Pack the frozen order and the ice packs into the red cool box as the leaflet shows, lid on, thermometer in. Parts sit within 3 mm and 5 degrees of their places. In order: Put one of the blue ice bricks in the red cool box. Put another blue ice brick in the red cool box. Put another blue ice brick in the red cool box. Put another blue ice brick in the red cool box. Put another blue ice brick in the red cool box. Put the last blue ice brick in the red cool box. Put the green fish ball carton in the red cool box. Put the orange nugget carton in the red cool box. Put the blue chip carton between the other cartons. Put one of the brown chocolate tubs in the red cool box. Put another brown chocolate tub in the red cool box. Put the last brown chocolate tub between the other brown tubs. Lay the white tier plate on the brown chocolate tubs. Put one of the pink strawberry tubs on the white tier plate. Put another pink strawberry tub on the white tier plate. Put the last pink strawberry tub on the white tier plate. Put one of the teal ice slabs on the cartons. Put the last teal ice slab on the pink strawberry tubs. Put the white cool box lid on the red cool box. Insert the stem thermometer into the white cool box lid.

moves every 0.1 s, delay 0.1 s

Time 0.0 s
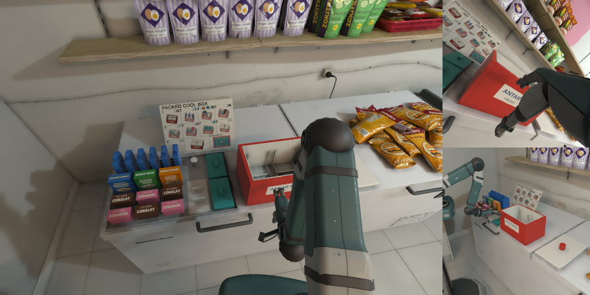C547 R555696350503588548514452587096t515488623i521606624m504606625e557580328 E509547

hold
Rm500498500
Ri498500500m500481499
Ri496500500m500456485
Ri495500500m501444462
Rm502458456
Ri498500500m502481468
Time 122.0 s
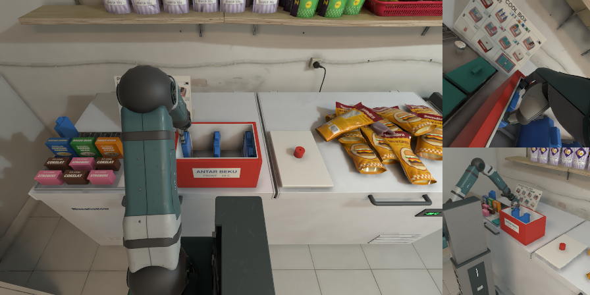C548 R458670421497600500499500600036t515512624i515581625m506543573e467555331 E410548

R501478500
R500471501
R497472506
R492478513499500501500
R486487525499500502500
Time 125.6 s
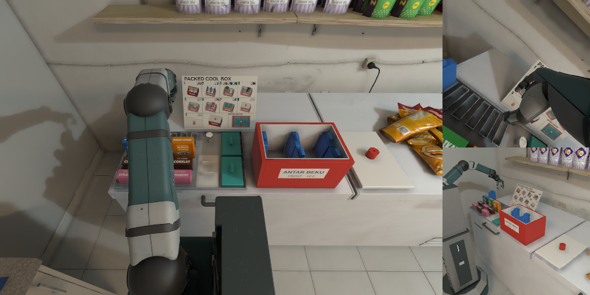C548 R440654455490600500499500600036t515512624i515582625m506544574e460571344 E410548

B559500502
B555500502
B549500501
B543500500
B536500500
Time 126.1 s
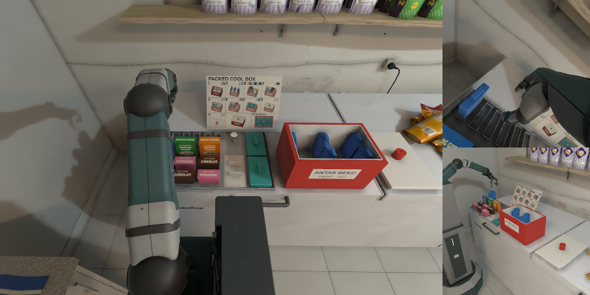C548 R440654455491600500499500600036t515512624i515582625m506544574e461571344 E410548

B529500501
B521500501
B513500500
B506500500
hold
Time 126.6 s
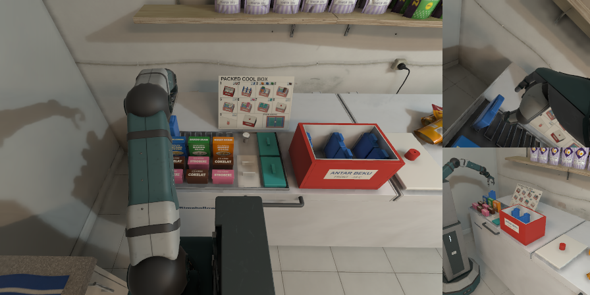C548 R441654455491600500499500600036t515512624i515582625m506544574e461571344 E410548

hold
R499507500t500498500i500502500
R498515501
R496524503500501501500i500501500
R496528503
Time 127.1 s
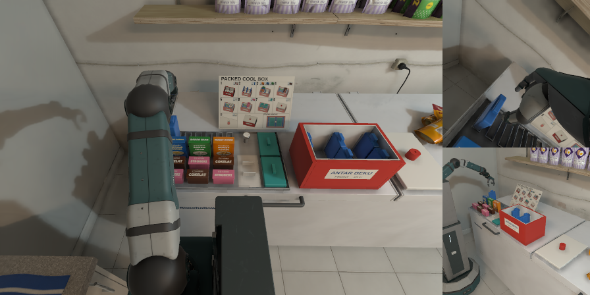C548 R440657455490600500499500600038t515511624i515584625m506544574e460573345 E410548

R496527502500501501500
R497522501
R499519500
R500518500
R500515500
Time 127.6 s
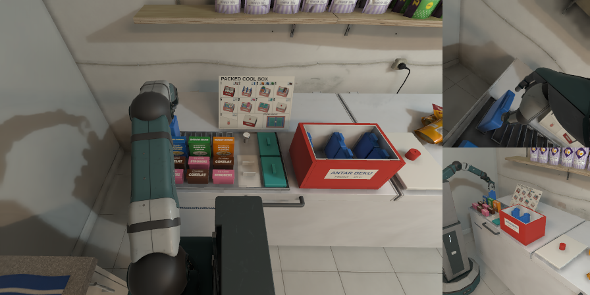C548 R438670456489599499501501600039t515510624i515584625m506544574e459580348 E410548

R500512500
R500507500
hold
R500501499
hold
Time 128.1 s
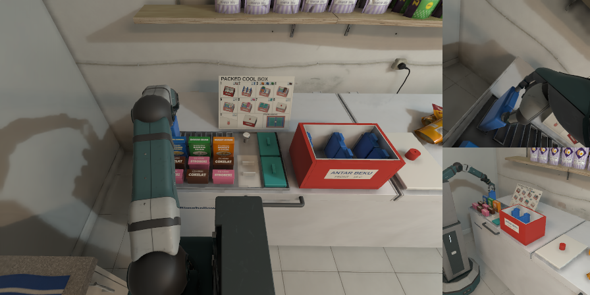C548 R438675456489599500501500600039t515510624i515584625m506544574e459583350 E410548

hold
hold
Rt501500500
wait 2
Rt500512500i500488500
hold
Rt500511500i500488500
Rt500509500i500489500
Rt500508500i500495500
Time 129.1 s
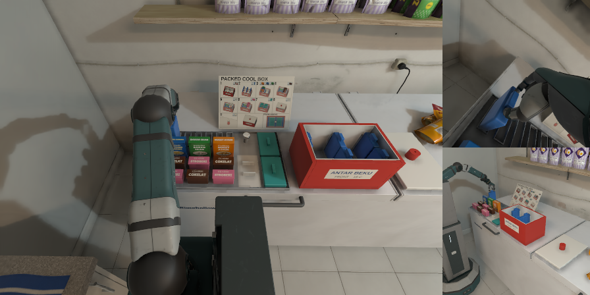C548 R438675456489599500501500600024t515520624i515573625m506544574e459582350 E410548

R500502500500500500500t500505499i501493499m500500499
R500502500t501513497i502484496m500500497
Rt502521494i503477493
R500497500m500500497
R500489500t502524494i503476493m500500497
R500476500m500500497
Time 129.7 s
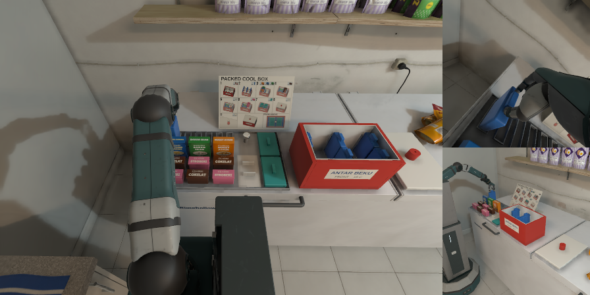C548 R438675456489599500501501600021t515522624i515571625m506544571e459582349 E410548

R500463500m500500497
R500452499
R500446500t502524493m500500497
R500445498
R501447494m500500497
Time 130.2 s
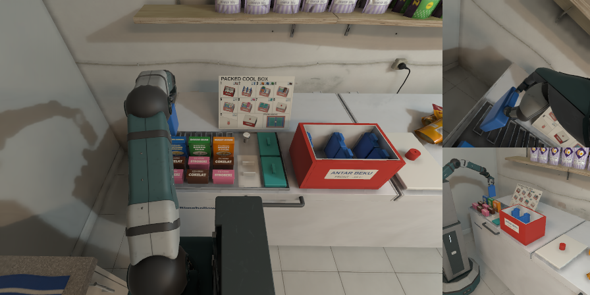C548 R438653456489599500501500600021t515522624i514571625m506544566e460573345 E410548

R502454484
R504465470
R506474458m500501498
R508480451
R508483447
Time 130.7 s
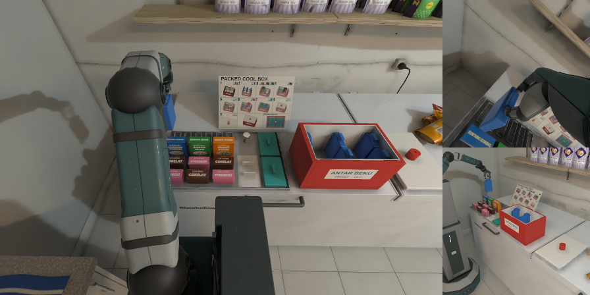C548 R441633441489599501501499600021t515522624i514571625m506544563e462556331 E410548

R508485446
R508485446
R508484447
R508485448
R507485450
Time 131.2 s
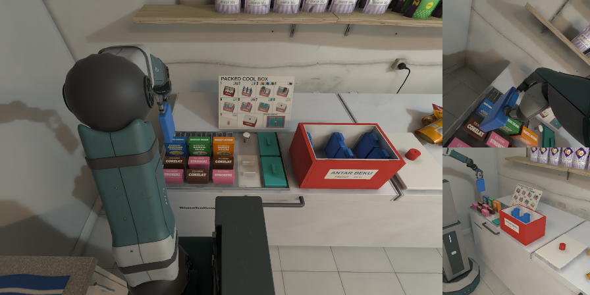C548 R445625413489599501501499600021t515522624i514571625m506545562e465539306 E410548

R506487457
R505491469
R503495483
R501498494
hold
